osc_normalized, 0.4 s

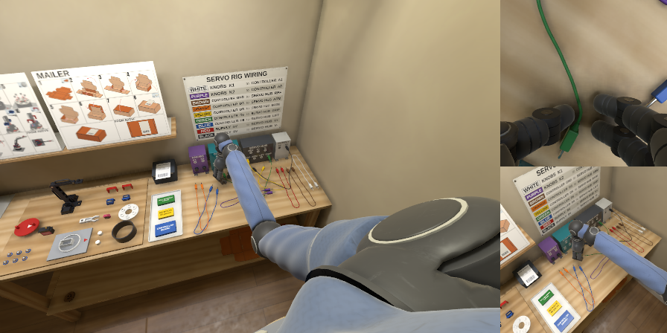R 885 -394 25, 1 0 -100, -17 99 0, 18, tips 0 -21 176, 15 19 178, -15 19 178. Base. Head -34 45. Camera 126 -51 944, 59 -39 -71, -55 -83 0

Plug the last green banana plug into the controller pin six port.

[0.003, 0.002, 0.067, 0.000, 0.000, 0.000, 0.77, 0.000, 0.000, 0.000, 0.000, 0.000, 0.000, 0.000, 0.000, 0.000, 0.000, 0.000, 0.000, 0.000, 0.000]
